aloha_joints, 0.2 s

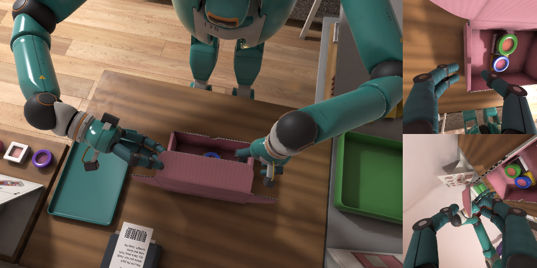R joints 66 61 -37 88 -50 53 -28, 577 -105 239, 18 93 -34, -60 -17 -78, 40, tips 0 -29 145, 12 28 147, -12 28 147. L joints 76 45 -45 94 -103 96 -37, 516 114 101, 0 -17 -99, -8 -98 17, 40, tips 0 29 145, 12 -28 147, -12 -28 147. Torso joints 443. Base. Camera 751 19 817, -39 -6 -92, -14 99 -1
[1.328, 0.788, -0.785, 1.638, -1.795, 1.682, -0.646, 0.32, 0.000, 0.029, 0.145, 0.012, -0.028, 0.147, -0.012, -0.028, 0.147, 1.153, 1.064, -0.650, 1.531, -0.864, 0.925, -0.485, 0.32, 0.000, -0.029, 0.145, 0.012, 0.028, 0.147, -0.012, 0.028, 0.147, 0.443, 0.000, 0.000, 0.000]

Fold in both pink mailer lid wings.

[1.376, 0.816, -0.770, 1.622, -1.740, 1.715, -0.825, 0.32, 0.000, 0.028, 0.145, 0.012, -0.027, 0.147, -0.012, -0.027, 0.147, 1.153, 1.087, -0.612, 1.480, -0.833, 1.040, -0.583, 0.32, 0.000, -0.029, 0.145, 0.012, 0.028, 0.147, -0.012, 0.028, 0.147, 0.443, 0.000, 0.000, 0.000]
